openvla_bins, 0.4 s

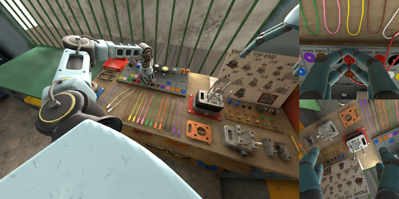R 354 -118 300, 0 59 81, -74 -55 40, 112, tips 19 -66 131, 19 66 131, -19 66 131, -19 -66 131. L -18 -130 732, 4 61 79, -95 -21 21, 0, tips 19 3 132, 19 -8 133, -19 -9 130, -19 9 130. Base. Head 43 54. Camera 1400, 0 -59 -81

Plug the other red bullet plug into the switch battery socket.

128 128 128 128 128 128 255 128 128 128 128 128 128 128 128 128 128 128 128 128 130 132 109 122 131 0 128 128 128 128 128 128 128 129 127 128 128 128 128 128 128 128 128
